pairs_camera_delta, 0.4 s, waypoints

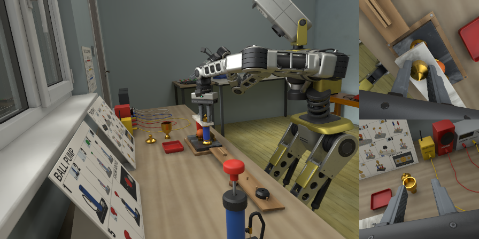R 73 -234 1460, -80 60 8, -9 -25 97, 40. L 119 -4 1213, 8 97 25, -81 -8 57, 25. Base. Camera 463, -8 -96 -25

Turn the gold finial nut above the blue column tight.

L: rotation rx=+4.1 ry=+48.7 rz=+12.7 grip=-25 | base forward=+0 left=+0 turn_left=+0.0
